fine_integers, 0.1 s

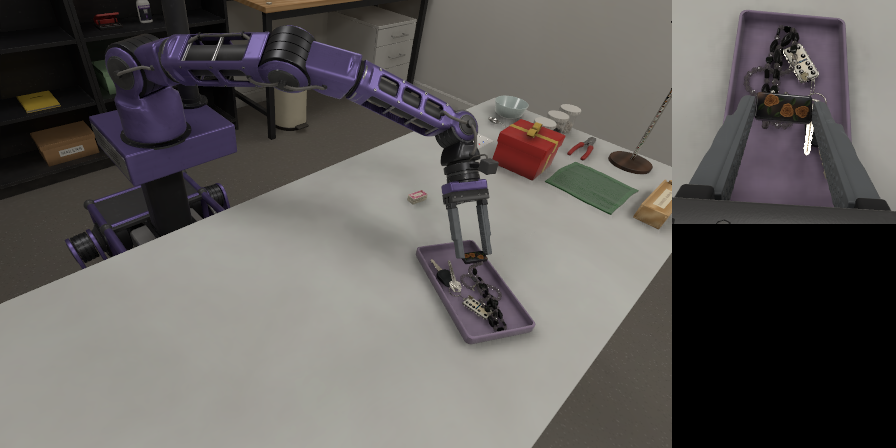R 709 326 825, 62 -33 -72, -47 -88 0, 48. Camera 950 -297 1370, -55 54 -64, 66 75 6
70926,32647,82532,26725,-6652,10904,4820

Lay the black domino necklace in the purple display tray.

69319,33470,80031,26727,-6635,10899,4168
